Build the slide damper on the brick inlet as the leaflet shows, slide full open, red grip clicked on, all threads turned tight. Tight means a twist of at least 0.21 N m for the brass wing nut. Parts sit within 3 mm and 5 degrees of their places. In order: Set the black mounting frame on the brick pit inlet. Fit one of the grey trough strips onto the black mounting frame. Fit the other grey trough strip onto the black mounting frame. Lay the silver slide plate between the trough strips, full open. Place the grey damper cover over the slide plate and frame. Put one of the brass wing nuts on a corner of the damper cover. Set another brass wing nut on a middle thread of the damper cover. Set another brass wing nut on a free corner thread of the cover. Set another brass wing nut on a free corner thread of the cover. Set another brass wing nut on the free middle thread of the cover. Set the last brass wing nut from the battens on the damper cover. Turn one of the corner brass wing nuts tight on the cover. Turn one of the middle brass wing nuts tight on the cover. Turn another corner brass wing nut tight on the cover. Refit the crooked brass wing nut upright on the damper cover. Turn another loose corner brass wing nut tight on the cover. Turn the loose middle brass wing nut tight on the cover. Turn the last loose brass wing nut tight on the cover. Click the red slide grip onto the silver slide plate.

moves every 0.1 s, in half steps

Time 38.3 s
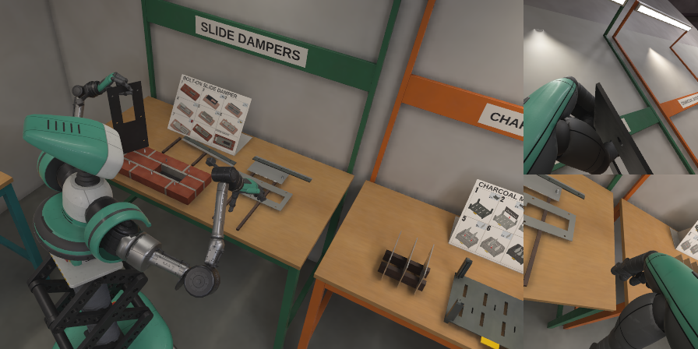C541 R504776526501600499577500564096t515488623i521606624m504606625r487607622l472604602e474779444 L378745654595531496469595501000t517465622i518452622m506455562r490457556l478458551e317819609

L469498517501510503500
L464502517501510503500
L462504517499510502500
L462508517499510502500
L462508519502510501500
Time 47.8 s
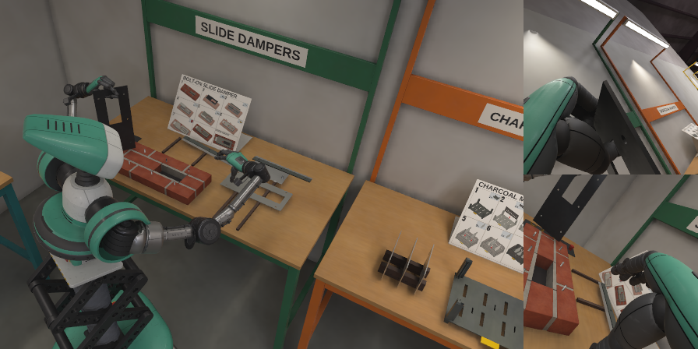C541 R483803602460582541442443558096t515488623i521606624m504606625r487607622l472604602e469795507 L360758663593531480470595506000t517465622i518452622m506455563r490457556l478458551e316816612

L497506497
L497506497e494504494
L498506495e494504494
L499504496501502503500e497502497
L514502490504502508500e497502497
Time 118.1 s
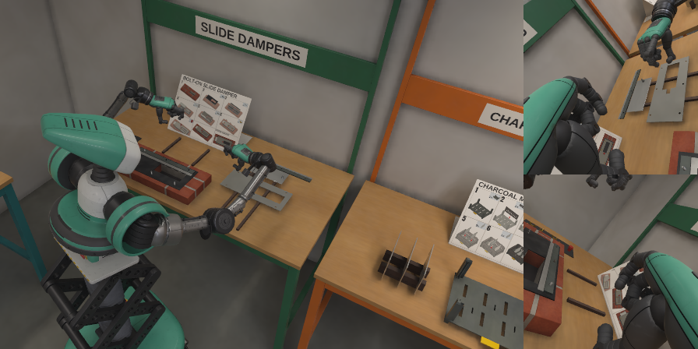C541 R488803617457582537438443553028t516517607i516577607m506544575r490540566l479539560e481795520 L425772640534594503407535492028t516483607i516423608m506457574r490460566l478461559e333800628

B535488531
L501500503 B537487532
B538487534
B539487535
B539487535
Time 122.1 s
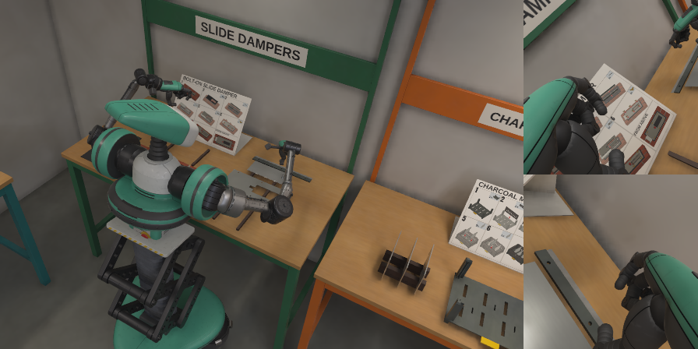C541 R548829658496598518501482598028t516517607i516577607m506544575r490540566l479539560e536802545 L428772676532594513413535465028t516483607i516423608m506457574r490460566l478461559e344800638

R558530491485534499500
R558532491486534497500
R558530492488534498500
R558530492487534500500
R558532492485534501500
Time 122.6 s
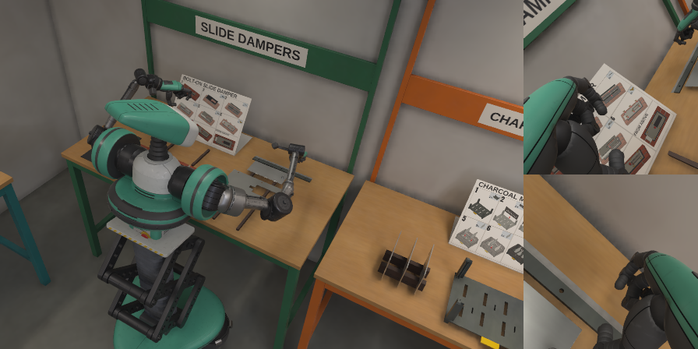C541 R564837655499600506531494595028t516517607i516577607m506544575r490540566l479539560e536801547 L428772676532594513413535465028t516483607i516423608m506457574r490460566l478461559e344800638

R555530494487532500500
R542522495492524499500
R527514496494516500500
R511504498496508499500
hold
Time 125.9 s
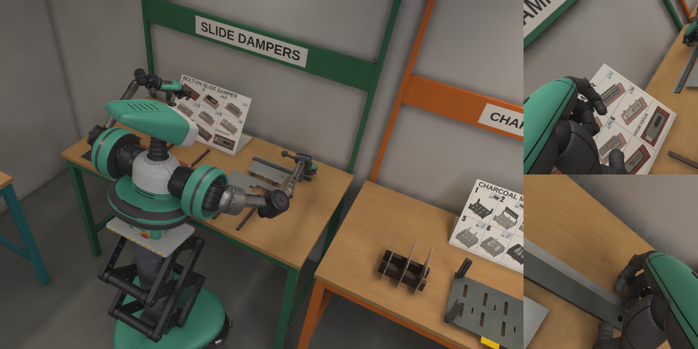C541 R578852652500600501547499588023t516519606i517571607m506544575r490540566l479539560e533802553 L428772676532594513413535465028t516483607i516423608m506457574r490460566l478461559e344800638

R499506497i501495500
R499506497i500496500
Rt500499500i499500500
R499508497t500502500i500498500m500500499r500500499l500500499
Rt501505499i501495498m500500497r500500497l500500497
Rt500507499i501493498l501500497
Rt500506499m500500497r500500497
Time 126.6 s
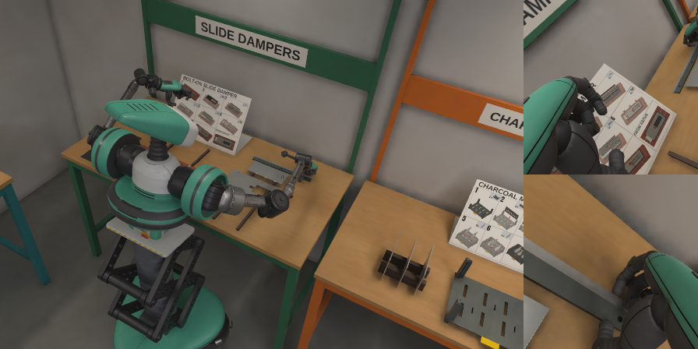C541 R578852652500600500547500588020t517521606i517568607m506544573r490540564l479539558e533802553 L428772676532594513413535465028t516483607i516423608m506457574r490460566l478461559e344800638

Rt500507498i501491497m500500497r500500497l501501498
Rm500500497l500500498
Rm500500497r500500497l500500498
Rm500500497r500500497l500500498
hold
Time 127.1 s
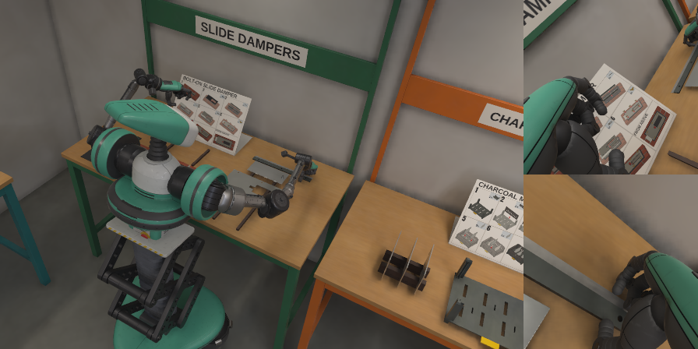C541 R578852651500600500547500588019t516522607i517568607m506544568r491540560l479540554e533802553 L428772676532594513413535465028t516483607i516423608m506457574r490460566l478461559e344800638

R505508498m500500497r500501497l500501498
R513506492
R529504485m500500497l500501498
R546504476m500501498r499501499
R560504468
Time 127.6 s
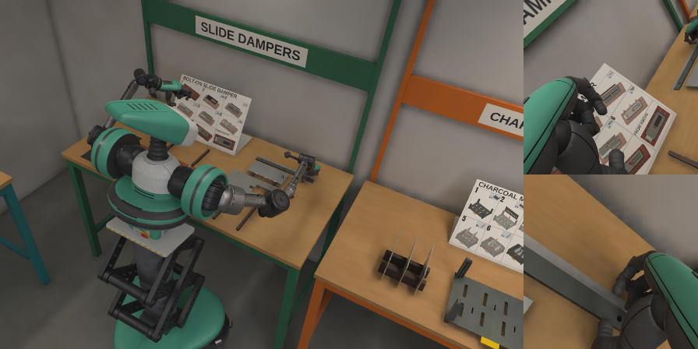C541 R581852650500600500547500588019t517522607i517568608m506544564r491541557l479541552e534801553 L428772677532594513413535465028t516483607i516423608m506457574r490460566l478461559e344800638

R565504465
R567504464r500502499l500501500
R566504463
R566504463
R565504465
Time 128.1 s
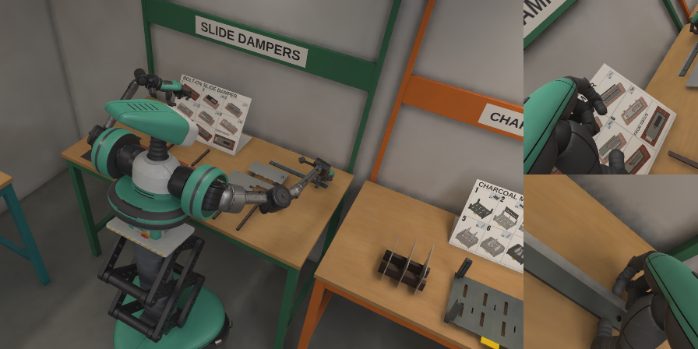C541 R599852641500600500547500588019t518522607i517568608m506545563r490543556l478542551e535797555 L428772676532594513413535465028t516483607i516423608m506457574r490460566l478461559e344800638

R562502462
R558502454498504499500
R547502449498512499500
R530502443500520500500
R512502441500526500500
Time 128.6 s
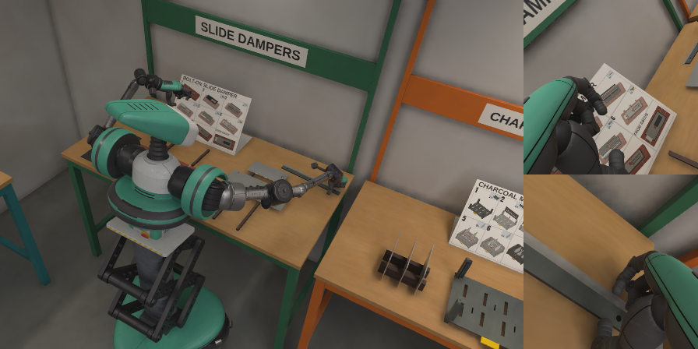C541 R611851631500600500552500585019t518522607i517568608m506545563r490543556l478542551e537793555 L428772677532594513413535465028t516483607i516423608m506457574r490460566l478461559e344800638

R495502441500530500500t498506497
R483502445500530500500
R475502449498530499500
R473502450497530501500
R473502450499532502500
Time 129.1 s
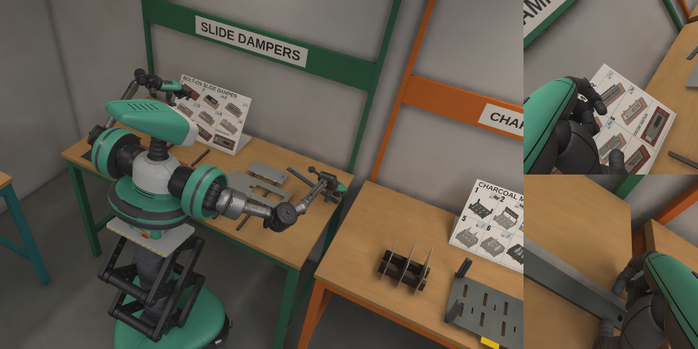C541 R608852616501600500574500567019t516523607i517569608m506545563r490543556l478542551e540800531 L428772677532594513413535465028t516483607i516423608m506457574r490460566l478461559e344800638

R473502448499532502500
R471502448499530502500
R470502445499530502500
R468502445499530502500
R469502443499530502500
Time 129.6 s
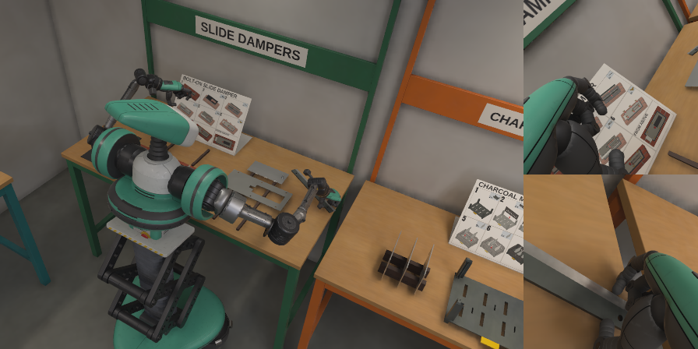C541 R600852602501600501590499544019t516523607i517569608m506545563r490543556l478542551e540796514 L428772677532594513413535465028t516483607i516423608m506457574r490460566l478461559e344800638

R468502440497530501500
R467502438497530501500
R465502437499530502500
R463502441499530502500
R461502442499530502500
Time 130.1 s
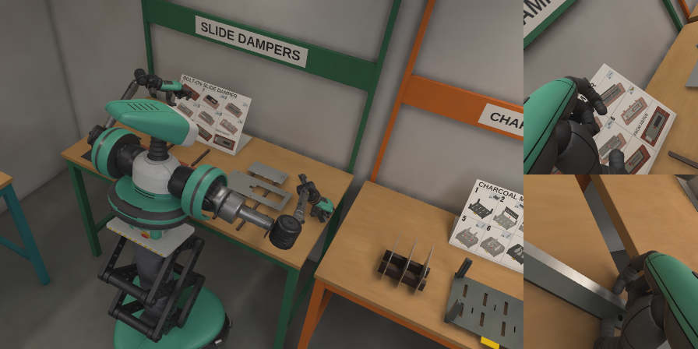C541 R592852586501600500598499518019t516523607i517569608m506545563r490543556l478542551e540785502 L428772676532594513413535465028t516483607i516423608m506457574r490460566l478461559e344800638

R455502446499530502500
R452502450497530501500
R448502455497530501500
R447502458499530502500
R445502464499530502500
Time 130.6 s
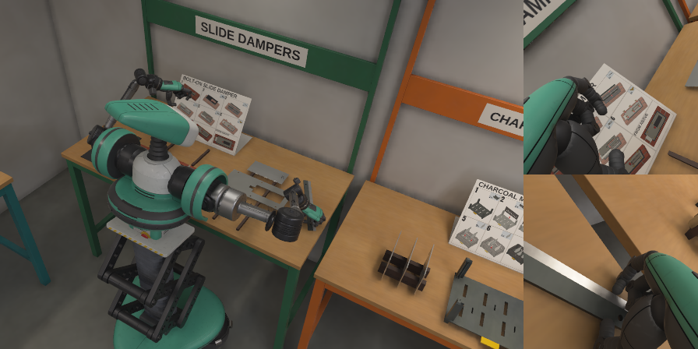C541 R579852574501600500600499491019t516523607i517569608m506545563r490543556l478542551e541770498 L428772677532594513413534465028t516483607i516423608m506457574r490460566l478461559e344800638

R444502466499530502500
R447502469499528502500
R452502473499522502500
R463502479499516502500
R475502485499512502500
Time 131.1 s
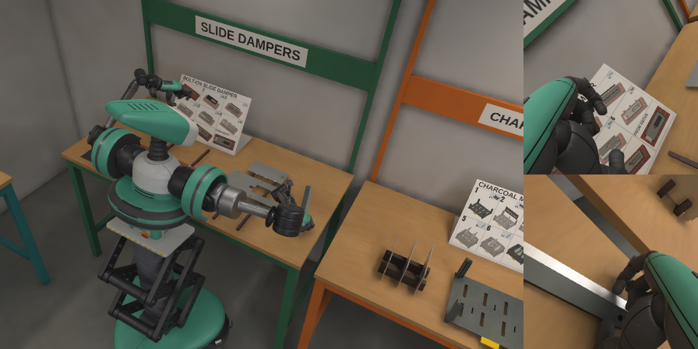C541 R567852567501600500596499471019t516523607i517569608m506545563r490543556l478542551e540765498 L428772677532594513413534465028t516483607i516423608m506457574r490460566l478461559e344800638

R486502493
R495502496499502502500
hold
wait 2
R500500500500500500500t500503499i501495498
Rt499500500i500499500
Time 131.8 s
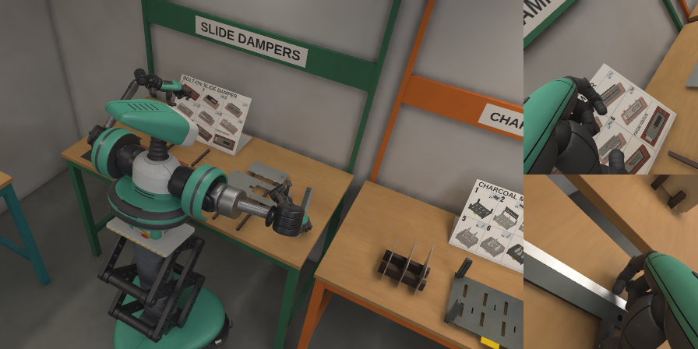C541 R564852565501600500594499467020t516522607i517569608m506545563r490543556l478542551e540765498 L428772676532594513413535465028t516483607i516423608m506457574r490460566l478461559e344800638

Rt500499500i500501500
Rt500498500i500502500
Rt500497500i500503500
Rt499496500i499504500
Rt500496500i499508500m500499504r500498504l501498502
Ri498508500m500500506r500499503l500499503
Ri499507500m500500506r500498507l501498505
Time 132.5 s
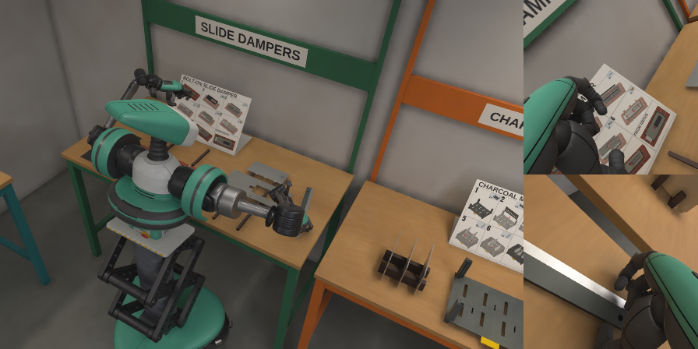C541 R564852565501600500594499467028t516517607i516577607m506544567r490542559l478541553e540765498 L428772676532594513413535465028t516483607i516423608m506457574r490460566l478461559e344800638

Rm500500506l500499504
R500494500m500499505r500500504
R500482500r500500502l500500502
R501462503i500498500m500500502r500500502
R499440502i500497500l500500502
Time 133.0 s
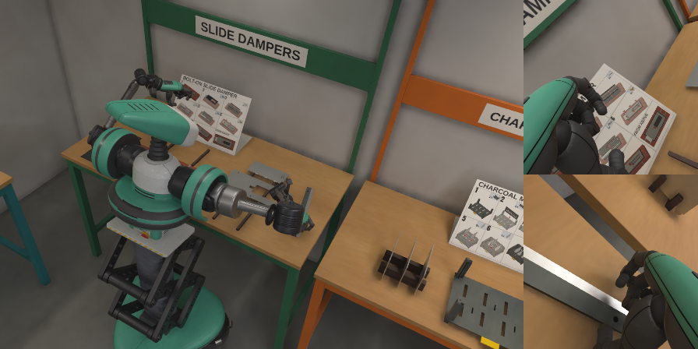C541 R564848565501600500594499467030t516517607i516580607m506543574r490541564l478540558e540761498 L428772676532594513413534465028t516483607i516423608m506457574r490460566l478461559e344800638

R500436500
R500450500r500499501
R500470500499500502500i500499500
Rl501499501
hold
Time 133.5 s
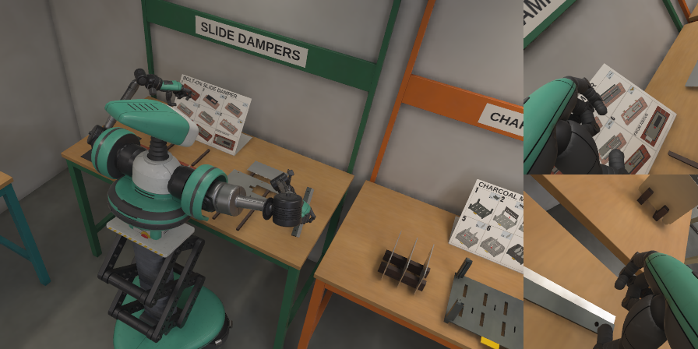C541 R564837565500600500594500467029t516517607i516577608m506544574r490540566l478539559e538752497 L428772676532594513413535465028t516483607i516423608m506457574r490460566l478461559e344800638

hold
R500492500
R500480500
R500464500
R500456500
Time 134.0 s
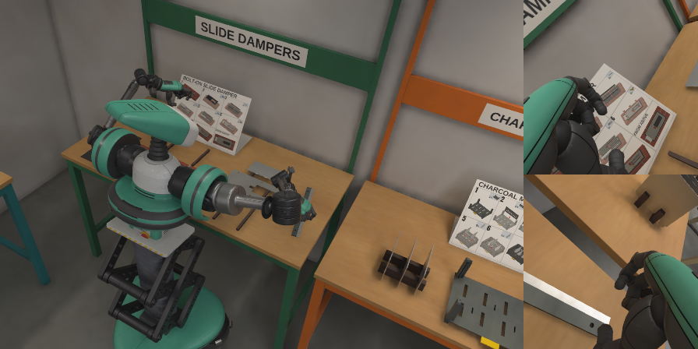C541 R564832565500600500594500467029t516517607i516577608m506544574r490540566l479539560e537750496 L428772676532594513413534465028t516483607i516423608m506457574r490460566l478461559e344800638

R500460500
R500472500
hold
R500496500
hold
hold
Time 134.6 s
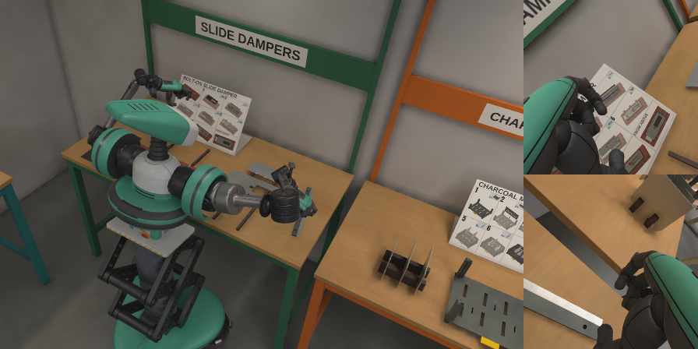C541 R564827565500600500594500467029t516517607i516577608m506544574r490540566l479539560e535746495 L428772676532594513413534465028t516483607i516423608m506457574r490460566l478461559e344800638

B499500503
B496499512
B491497526
B486495540
B482494552
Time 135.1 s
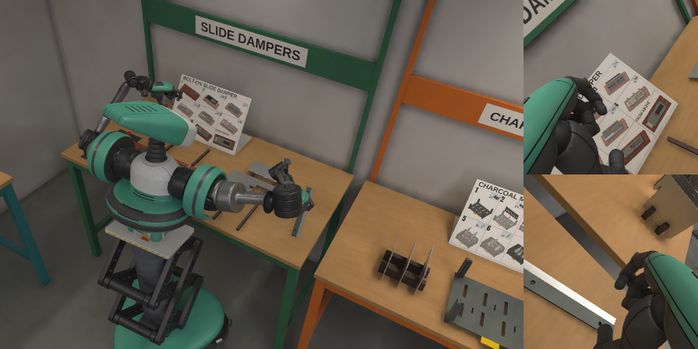C541 R561827574500600499597500475029t516517607i516577608m506544574r490540566l479539560e537746500 L416772673531594515416534458028t516483607i516423608m506457574r490460566l478461559e337800629

B478493562
B476491569
B474490574
B474490576
B474491576
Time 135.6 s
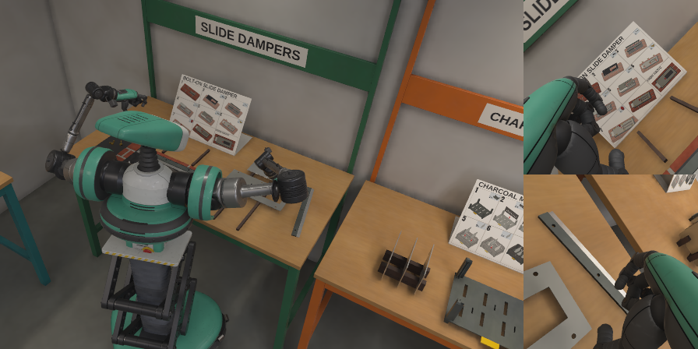C541 R546827596500600500600500502029t516517607i516577608m506544574r490540566l479539560e543746518 L380772653526594523430535437028t516483607i516423608m506457574r490460566l478461559e316800592

B476491572
B478492566
B480493557
B484495547
B488496535
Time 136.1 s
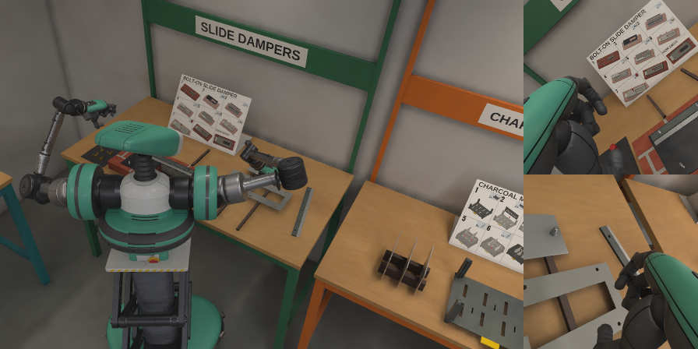C541 R530827611500600500597500523029t516517607i516577608m506544574r490540566l479539560e543746535 L356772631520594528445535424028t516483607i516423608m506457574r490460566l478461559e306800556

B493498521
hold
hold
hold
hold
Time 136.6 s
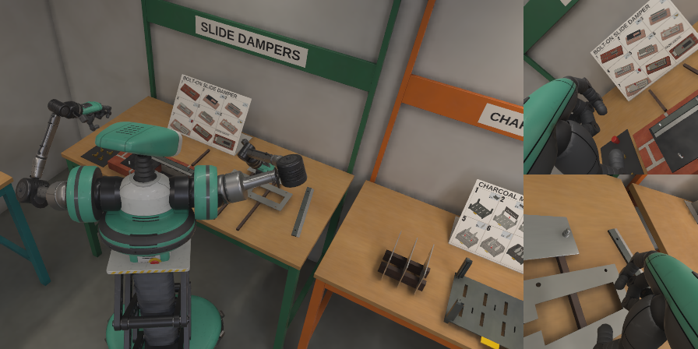C541 R528827613500600500597500525029t516517607i516577608m506544574r490540566l479539560e543746538 L353772629520594528447534422028t516483607i516423608m506457574r490460566l478461559e305800550

hold
R503500497500494500500
R508502496500488500500
R515504494500478500500
R519504494500468500500
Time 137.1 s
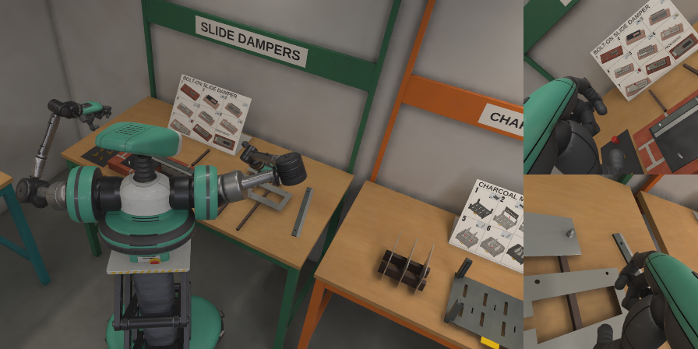C541 R530828612500600500593500537029t516517607i516577608m506544574r490540566l479539560e542742536 L353772629520594528447534422028t516483607i516423608m506457574r490460566l478461559e305800550

R520504490500464500500
R520504490502462501500
R522504491502462501500
R525504490500462500500
R523506489500462500500
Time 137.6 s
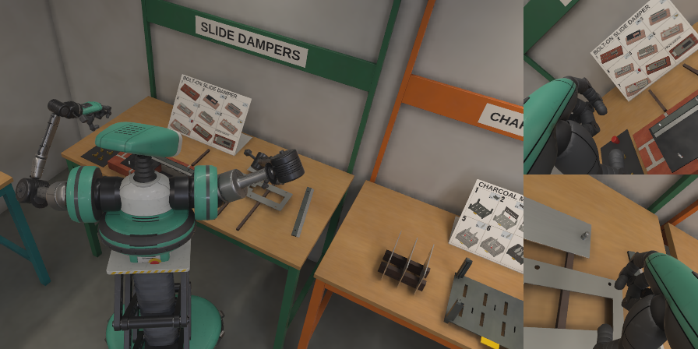C541 R536830609500600499575500566029t516517607i516577608m506544574r490540566l479539560e537732527 L353772629520594528447535422028t516483607i516423608m506457574r490460566l478461559e305800550

R522506491500464500500
R522504491500464500500
R522504491502462501500
R522506491502462501500
R523506489500464500500
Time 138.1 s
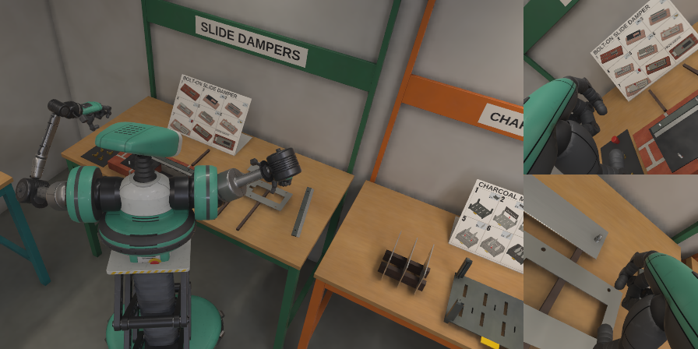C541 R542831606500600500548500588029t516517607i516577608m506544574r490540566l479539560e533727522 L353772629520594528447535422028t516483607i516423608m506457574r490460566l478461559e305800550

R523506489500464500500
R522506491500462500500
R522506491502462501500
R522506491502462501500
R522506491500462500500
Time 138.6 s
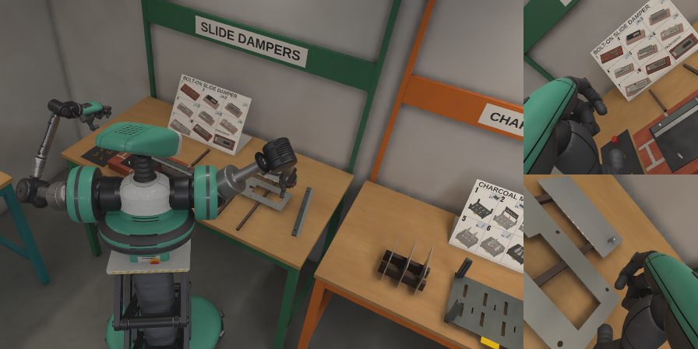C541 R548833604500600500515500599029t516517607i516577608m506544574r490540566l479539560e530721528 L353772629520594528447535422028t516483607i516423608m506457574r490460566l478461559e305800550

R522506491500464500500
R522506491500464500500
R522508491500462500500
R522508491499462502500
R522506491501462503500
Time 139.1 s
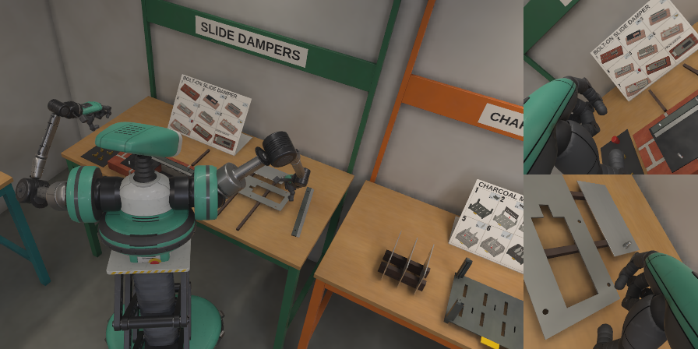C541 R554835602500600500484500599029t516517607i516577608m506544574r490540566l479539560e530722536 L353772629520594528447535422028t516483607i516423608m506457574r490460566l478461559e305800550

R523506489502464501500
R523508489500464500500
R522508491500462500500
R522506491500462500500
R522506491500464500500
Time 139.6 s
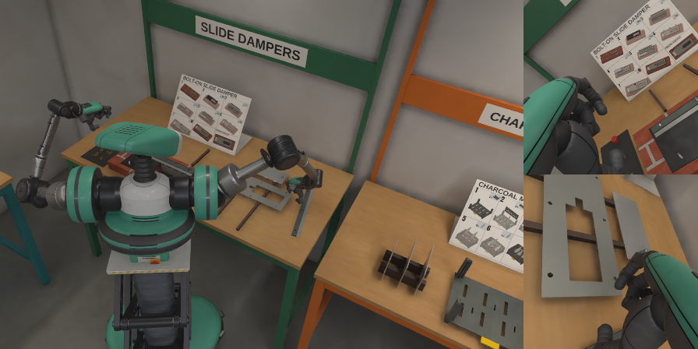C541 R560837599500600500448500585029t516517607i516577608m506544574r490540566l479539560e534728540 L353772629520594528447535422028t516483607i516423608m506457574r490460566l478461559e305800550

R522508491500464500500
R522508491500462500500
R523508489500462500500
R522506491500462500500
R522508491500464500500
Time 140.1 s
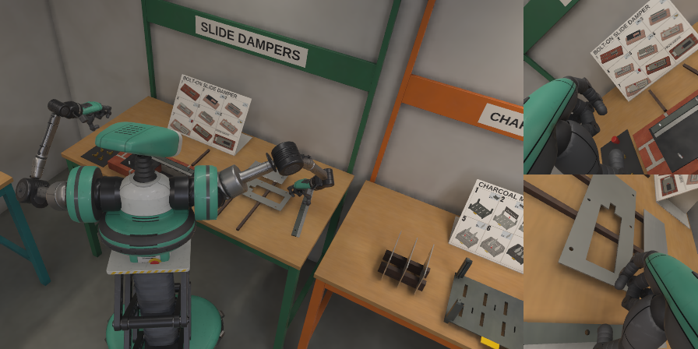C541 R566839597500600500422500562029t516517607i516577608m506544574r490540566l479539560e538737544 L353772629520594528447535422028t516483607i516423608m506457574r490460566l478461559e305800550

R522508491500464500500
R521508488500462500500
R520506490500464500500
R520506490500466500500
R515504493500474500500
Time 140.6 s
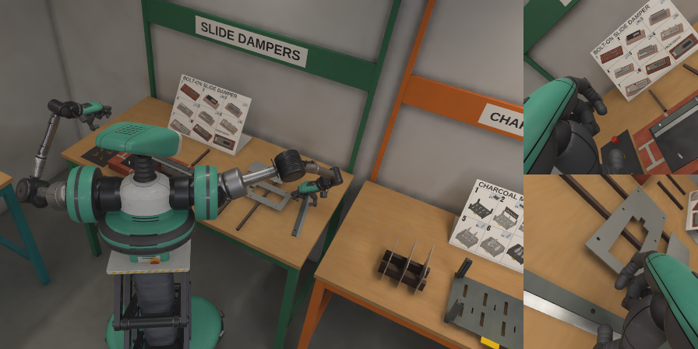C541 R572841594500600500406500534029t516517607i516577608m506544574r490540566l479539560e542748546 L353772629520594528447535422028t516483607i516423608m506457574r490460566l478461559e305800550

R510504495500484500500
R505500498500492500500
hold
hold
hold
R500510500
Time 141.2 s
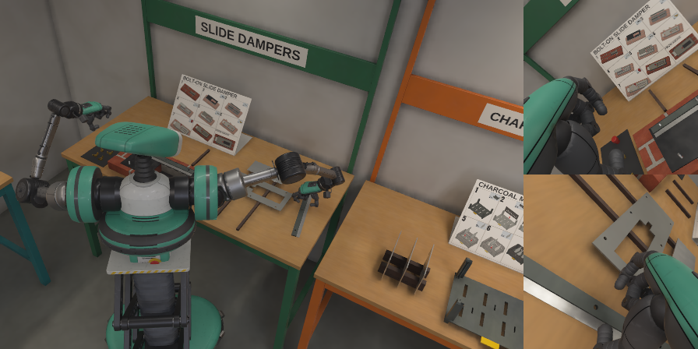C541 R573841594500600500404500529029t516517607i516577608m506544574r490540566l479539560e543750547 L353772629520594528447535422028t516483607i516423608m506457574r490460566l478461559e305800550

R498522499
R498532499
R498536499500498500500
R499532497
R499526497
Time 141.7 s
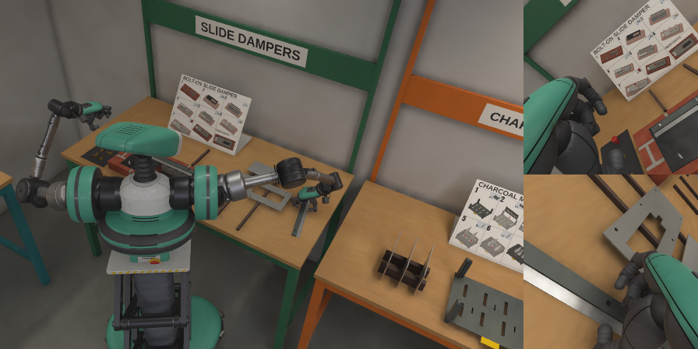C541 R572849593500600500404500528029t516517607i516577608m506544574r490540566l479539560e544756547 L353772629520594528447534422028t516483607i516423608m506457574r490460566l478461559e305800550

R498520499
R500518500
R500510500
hold
hold
hold
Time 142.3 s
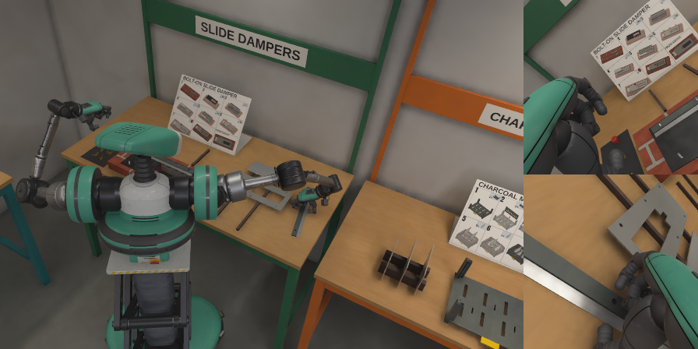C541 R572852593500600500404500528028t516517607i516577607m506544574r490540566l479539560e545759546 L353772629520594528447535422028t516483607i516423608m506457574r490460566l478461559e305800550

R501506498
R501508498t501500500
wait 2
Rt501503500i500497501
Rt501505500i501495501
hold
R501508498t500504500i500495500
Rt500501500i500495500
